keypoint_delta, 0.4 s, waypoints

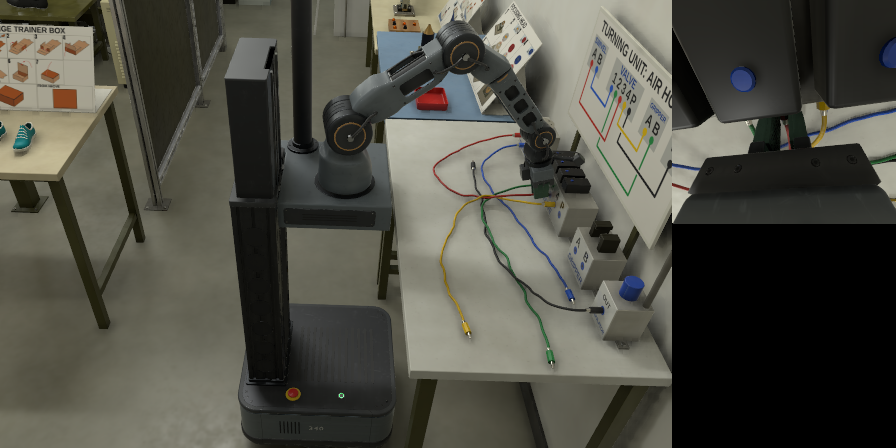R 590 933 1301, 27 96 -1, -1 0 -100, 14. Base. Camera 1843, 2 63 77, 100 -3 0

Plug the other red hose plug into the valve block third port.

R513500499502499487502500514 B500500500
